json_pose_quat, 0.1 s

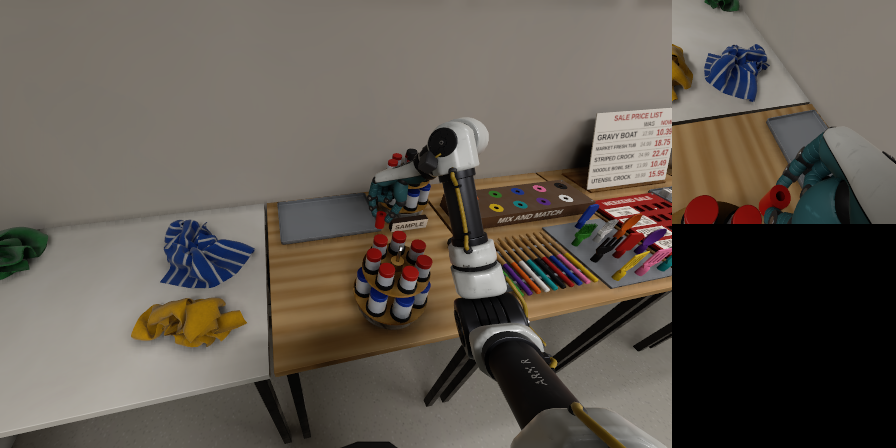R 535 -268 250, -12 17 -98, 80 60 0, 8, tips 15 31 124, 15 64 125, 7 44 67, -10 41 59, -21 40 54. Base. Head -16 38. Camera 104 -28 644, 72 -22 -66, -28 -96 1
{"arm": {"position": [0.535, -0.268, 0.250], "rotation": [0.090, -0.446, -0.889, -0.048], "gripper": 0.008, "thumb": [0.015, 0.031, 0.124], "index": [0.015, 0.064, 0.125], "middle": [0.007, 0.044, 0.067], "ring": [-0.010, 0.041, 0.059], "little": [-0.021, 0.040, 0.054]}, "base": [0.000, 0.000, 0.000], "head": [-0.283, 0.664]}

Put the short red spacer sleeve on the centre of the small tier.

{"arm": {"position": [0.494, -0.302, 0.253], "rotation": [0.092, -0.448, -0.888, -0.049], "gripper": 0.000, "thumb": [0.016, 0.037, 0.123], "index": [0.016, 0.059, 0.124], "middle": [0.006, 0.044, 0.067], "ring": [-0.010, 0.042, 0.059]}, "head": [-0.286, 0.665]}
